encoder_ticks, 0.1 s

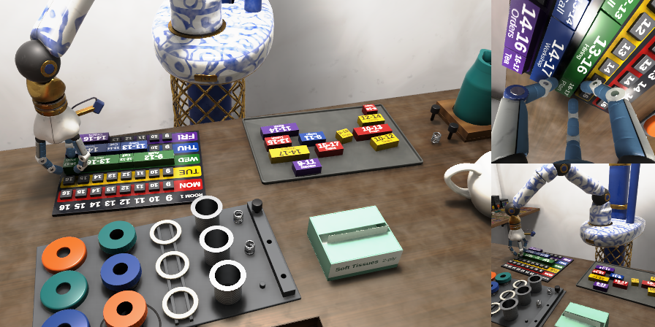R joints 10 52 -22 86 21 47 -49, 536 -229 37, -3 -4 -100, 98 18 -4, 37, tips 0 -35 147, 19 11 148, -19 11 148. Torso joints 496. Base. Camera 1272 171 706, -75 -2 -66, -4 100 1
2158,2640,1793,3029,2284,2579,1491,37,0,-35,147,19,11,148,-19,11,148,496,0,0,2048

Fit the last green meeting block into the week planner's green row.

2159,2639,1794,3031,2285,2578,1489,36,0,-36,147,19,12,147,-19,11,148,496,0,0,2048
